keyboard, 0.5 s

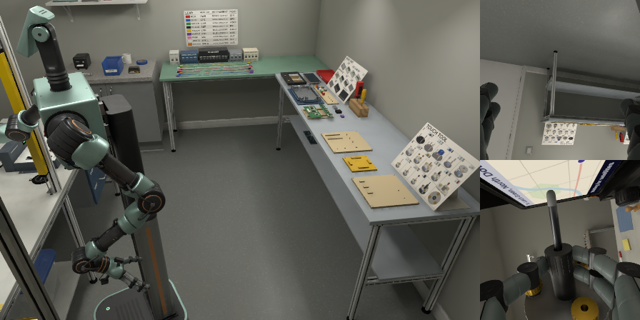R -1324 752 1113, -12 -1 -99, 13 99 -3, 21, tips 0 -19 145, 12 19 146, -12 20 146. L -387 1083 885, 71 64 28, -37 0 93, 126, tips 0 75 145, 12 -74 147, -12 -74 147. Base. Camera 1964, 0 54 84, 100 1 0

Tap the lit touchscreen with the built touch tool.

R> a1 x15
